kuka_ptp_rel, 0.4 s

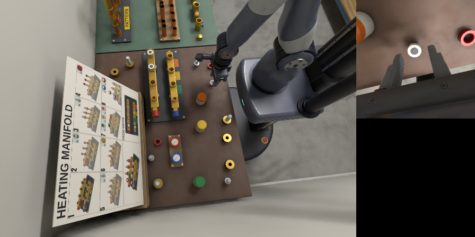R joints 10 30 134 0 17 -10, 276 -40 50, -1 0 -100, -1 -100 0, 42. Torso joints 519. Base. Camera 507 369 801, -6 -31 -95, -99 12 3

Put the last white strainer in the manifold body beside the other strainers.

PTP_REL {A1 -0.22, A2 2.12, A3 0.07, A4 -0.06, A5 -2.17, A6 0.29}
